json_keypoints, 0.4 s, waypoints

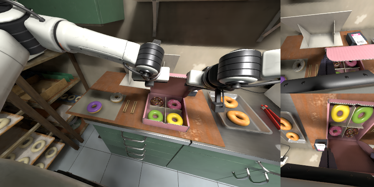R 558 -122 199, 68 2 -73, 0 100 2, 2. L 547 78 199, 67 6 -74, 12 -99 3, 2. Base. Head 16 42. Camera 150 23 482, 72 20 -67, 27 -96 0
{"right": {"points": [476.6, -123.8, 286.6, 558.1, -133.0, 198.3, 558.1, -110.8, 198.9]}, "left": {"points": [466.3, 70.3, 287.5, 548.6, 66.9, 199.5, 545.9, 88.9, 199.0]}, "base": [0.0, 0.0, 0.000], "head": [0.275, 0.732]}

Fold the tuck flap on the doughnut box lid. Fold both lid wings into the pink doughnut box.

{"right": {"points": [436.3, -125.5, 249.5, 532.7, -133.2, 177.8, 532.8, -113.2, 178.5]}, "left": {"points": [425.9, 67.1, 249.7, 523.2, 66.4, 178.7, 520.7, 86.6, 178.0]}, "base": [0.2, 0.0, 0.000], "head": [0.273, 0.733]}
